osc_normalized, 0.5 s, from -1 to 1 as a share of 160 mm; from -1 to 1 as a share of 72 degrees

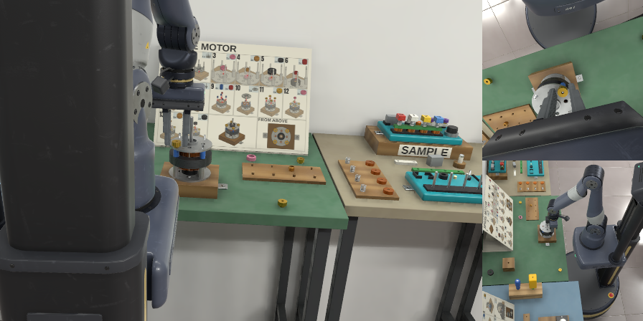R 305 -92 121, 0 0 -100, 4 100 0, 26. Base. Camera -681 -148 491, 92 -8 -38, -6 -100 7

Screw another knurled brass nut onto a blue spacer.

[-0.047, -0.191, 0.153, -0.001, -0.001, 0.355, 0.44, 0.000, 0.000, 0.000]
